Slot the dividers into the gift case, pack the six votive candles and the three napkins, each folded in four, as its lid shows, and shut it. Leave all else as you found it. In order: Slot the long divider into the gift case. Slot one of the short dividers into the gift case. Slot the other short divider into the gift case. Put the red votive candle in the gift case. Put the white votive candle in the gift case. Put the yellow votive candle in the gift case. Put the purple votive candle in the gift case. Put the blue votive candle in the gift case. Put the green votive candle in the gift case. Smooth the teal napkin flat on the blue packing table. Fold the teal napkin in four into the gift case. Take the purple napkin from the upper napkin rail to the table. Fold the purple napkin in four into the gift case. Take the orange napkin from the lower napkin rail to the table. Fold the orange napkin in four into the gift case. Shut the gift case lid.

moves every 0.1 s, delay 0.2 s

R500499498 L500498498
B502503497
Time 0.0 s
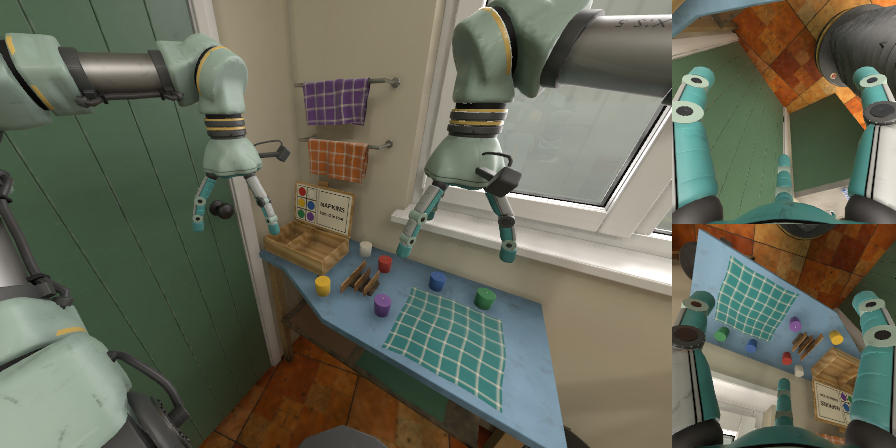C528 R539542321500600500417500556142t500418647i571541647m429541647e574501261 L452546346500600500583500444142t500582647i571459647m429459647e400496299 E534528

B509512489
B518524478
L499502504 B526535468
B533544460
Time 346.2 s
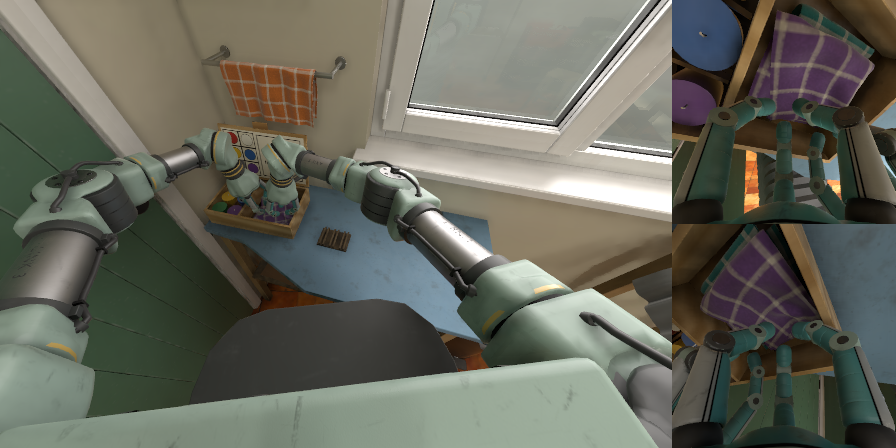C552 R453633370480597514526519405023t500480647i516509647m483509647e522569321 L434634375522598504567482572022t500519647i517490647m483491647e401559306 E494552

R502497499
R502496498t500498500i503502500m498501500 L501497498t500503500i502499500m498499500
R503493497i504502500 L500493498500500499500t500502500m498499500
R504490496501500502500t500497500i505503500m497502500 L498488498t500503500i503498500m497498500
R505485496t500497500i505503500m497502500 L496483498501500498500i503498500
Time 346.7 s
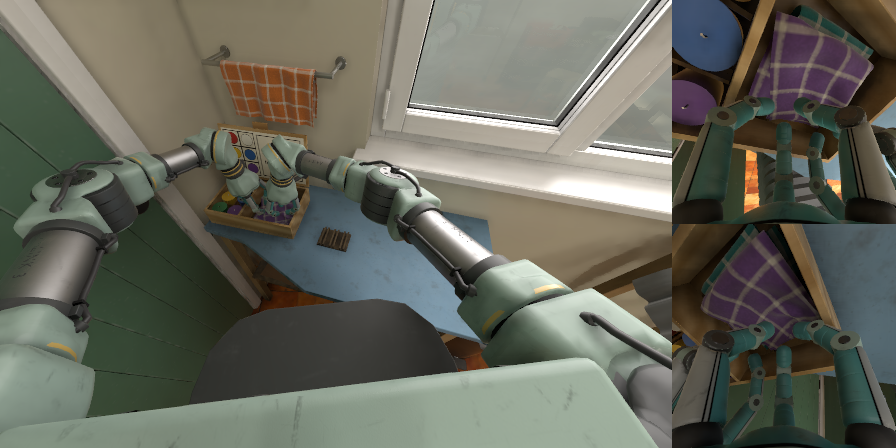C552 R453633370480597514526519405026t500479647i518510647m482510647e522569321 L434634375522598504567482572026t500522647i518489647m482489647e401559306 E494552

R505482495502500504500t500497500i503502500m497502500 L495480497501500498500t500503500i503498500m497498500
R507477494503501504500t500497500m497502500 L494476497502501498500t500503500i503499500
R509474493503503505500t500497500i502501500m497502500 L492472496503501498500t500503500i503498500m497498500
R511467492505507508500t500497500 L491465496507503499500t500503500
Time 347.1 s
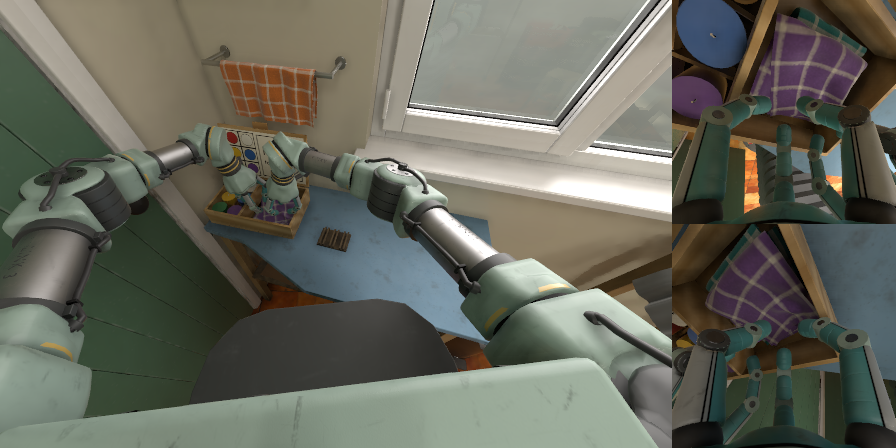C552 R453630370478596515525520405034t500476647i522513647m479512647e526568322 L433630375523597504567481572032t500524647i521488647m479488647e399557305 E494552

R513461490506511510500t500497500i503501500m497502500 L490458495510505500500t500503500i503498500m497498500
R515455488507515512500t500497500i502501500 L489454495513507500500t500503500m497499500
R516453487507516513500e538498505 L489452494513507501500m498499500
R515458489506515511500 L490458495512506501500
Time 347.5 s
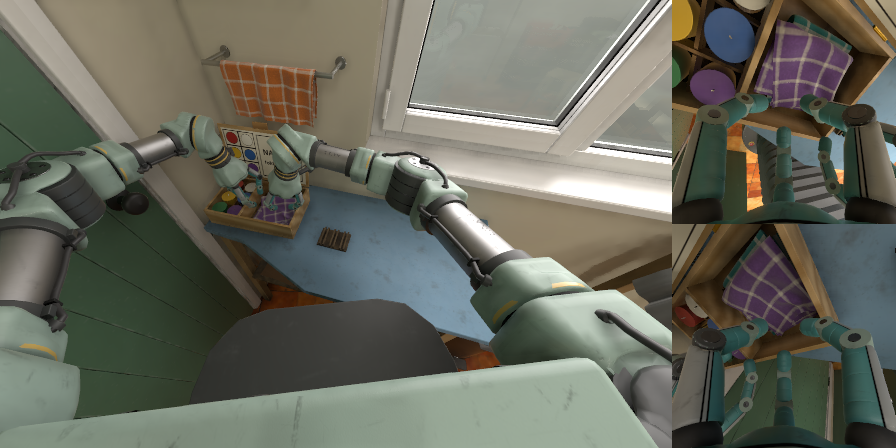C552 R456621368473594521518527405040t500472647i524514647m476514647e536566325 L430621374525596509568476569040t500528647i524486647m476486647e392552302 E494552

R512467492505512509500 L492466496510505501500
R508479495e513494502 L496479497
hold
hold
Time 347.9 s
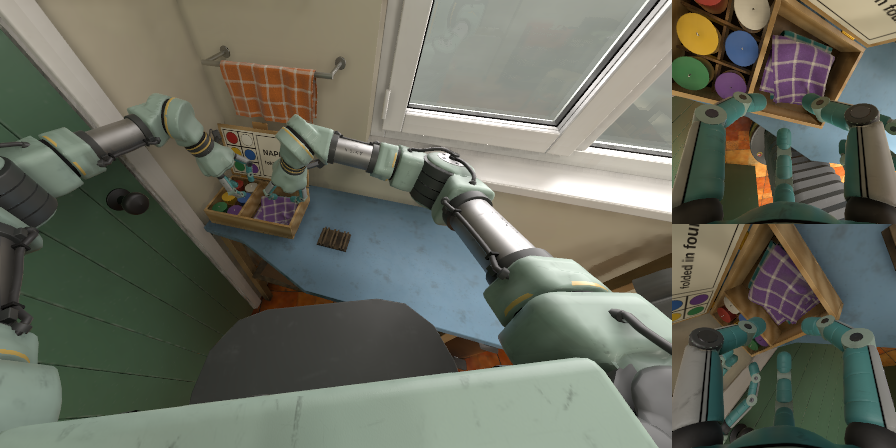C552 R460607365466588534498535406044t500470647i526515647m474515647e548565327 L426607373525594521573467559044t500530647i525485647m474485647e383545296 E494552

L501497499
hold
hold
hold
